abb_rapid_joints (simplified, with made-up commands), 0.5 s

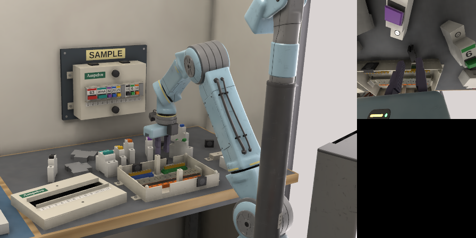R joints 4 28 -21 97 -6 67 138, 541 -168 58, 1 0 -100, -11 -99 0, 25. Torso joints 392. Base. Camera -511 980 621, 63 -72 -28, -75 -66 4
MoveAbsJ [4.1,28.1,-21.4,97.0,-6.2,66.6,138.2], v10, fine, tool0;
g_MoveTo 24.7;
Set_torso [392.3];
Set_base [0.0,0.0,0.0];

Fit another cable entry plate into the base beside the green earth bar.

MoveAbsJ [6.0,29.3,-18.7,98.5,-5.8,63.6,137.4], v40, fine, tool0;
Set_base [0.0,0.1,0.0];
